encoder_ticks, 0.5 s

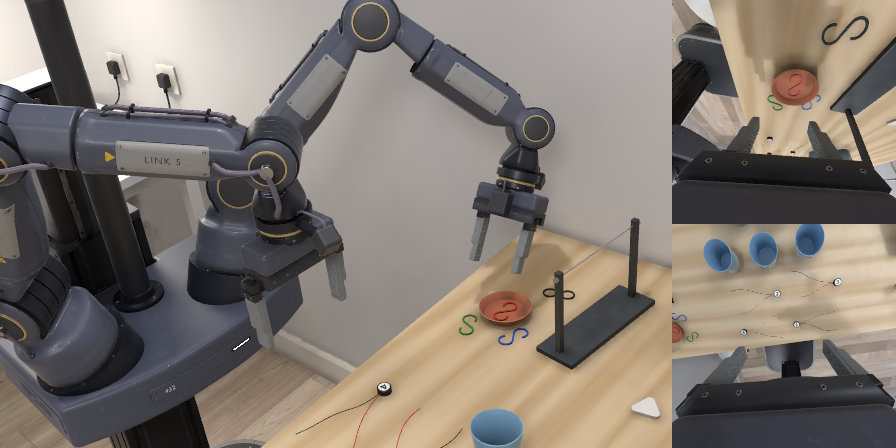R joints -30 35 9 80 -21 79 45, 445 12 273, 0 0 -100, 0 -100 0, 110. L joints 47 33 3 84 10 70 47, 403 440 101, 6 -53 -85, 99 10 0, 69. Torso joints 473. Camera 1156 -465 889, -68 53 -50, 67 73 -14
1707,2445,2155,2964,1804,2944,2561,110,2579,2418,2082,3000,2161,2844,2585,69,473

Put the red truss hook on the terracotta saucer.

1707,2446,2155,2964,1804,2944,2561,110,2578,2404,2082,3010,2162,2850,2586,69,473
